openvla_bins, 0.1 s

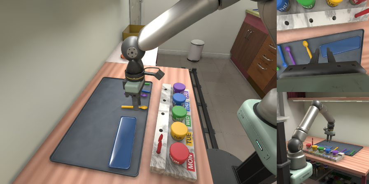R -5 52 556, 5 84 54, -24 53 -81, 25. Base. Camera 491, 1 -77 -63

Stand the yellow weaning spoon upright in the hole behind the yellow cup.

127 125 135 133 116 135 59 128 128 128
